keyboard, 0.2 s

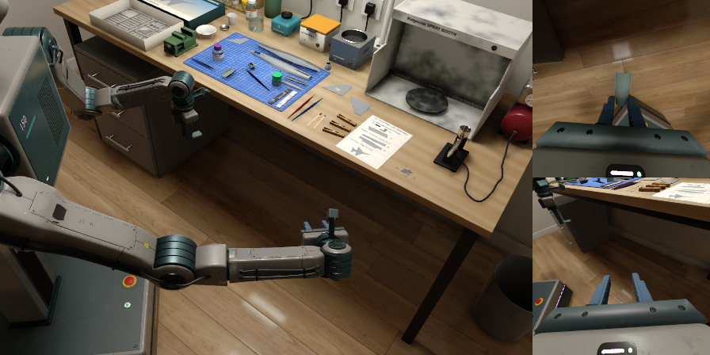R 166 946 741, -11 50 86, 99 0 12, 38. L -242 1021 1188, -1 100 -1, 57 0 -82, 22. Camera 1640, 2 72 70, 100 -3 0

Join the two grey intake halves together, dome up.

R> r18 s1 L> r19 x2
